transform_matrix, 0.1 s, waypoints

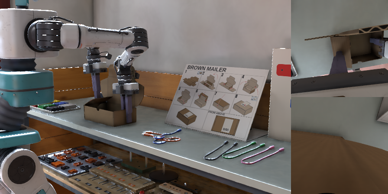R 494 -105 21, 0 -8 -100, 2 -100 8, 13. L 473 90 101, 0 -12 -99, 3 -99 12, 0. Base. Camera -577 -1350 393, 68 72 -16, 73 -69 0
right matrix: 1.000 0.024 0.001 0.494 0.024 -0.996 -0.084 -0.105 -0.001 0.084 -0.997 0.021; gripper: 0.013
left matrix: 1.000 0.030 0.004 0.473 0.031 -0.992 -0.121 0.090 0.000 0.121 -0.993 0.101; gripper: 0.000
base: 0.000 0.000 0.000

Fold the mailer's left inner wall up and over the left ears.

right matrix: 1.000 0.019 -0.001 0.494 0.019 -0.994 -0.107 -0.104 -0.003 0.107 -0.994 0.019; gripper: 0.008
left matrix: 1.000 0.030 0.009 0.473 0.031 -0.992 -0.124 0.100 0.005 0.124 -0.992 0.099; gripper: 0.040
